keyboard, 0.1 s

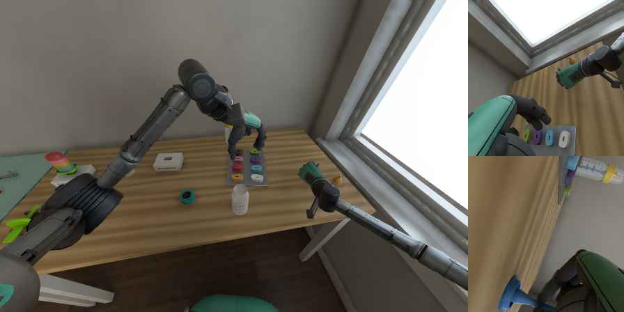R 350 522 462, 68 41 61, -67 0 74, 0, tips 15 35 124, 16 55 126, 6 44 74, -10 41 66, -21 39 59. L 31 279 329, 0 100 1, -85 0 -52, 66, tips 15 -7 124, 24 -87 126, 7 -87 125, -10 -40 66, -22 -39 60. Base. Head 4 38. Camera 573, 0 67 74, 100 1 0

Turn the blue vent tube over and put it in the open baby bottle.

L> x1
